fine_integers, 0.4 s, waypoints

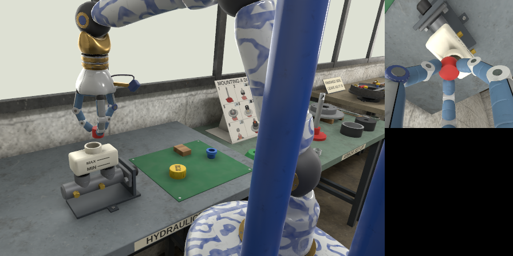R 398 314 1037, 5 3 -100, -57 82 0, 23, tips 0 -19 146, 18 10 146, -16 9 146. Camera -314 388 1315, 84 -39 -37, -40 -91 5
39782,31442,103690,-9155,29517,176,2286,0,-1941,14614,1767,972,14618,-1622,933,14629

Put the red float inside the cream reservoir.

39551,33073,102910,-9533,29862,33,826,0,-1241,14314,867,471,14218,-822,233,14229
